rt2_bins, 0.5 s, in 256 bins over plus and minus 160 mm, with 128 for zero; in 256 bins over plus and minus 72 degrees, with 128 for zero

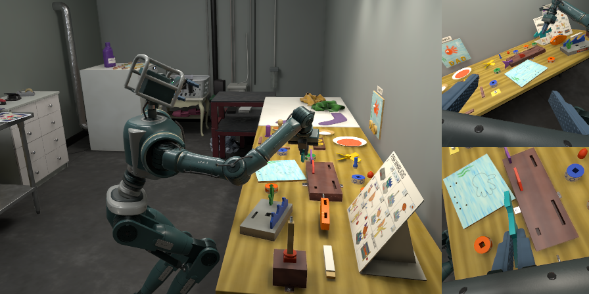R 587 -327 194, 29 49 -82, 86 -51 0, 8. L 253 327 341, 69 -67 -27, -71 -55 -44, 110. Base. Camera -71 -1655 709, 22 92 -32, 97 -24 -3

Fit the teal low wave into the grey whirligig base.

0 128 128 128 128 128 128 255 128 128 128 128 128 128 0 36 77 118
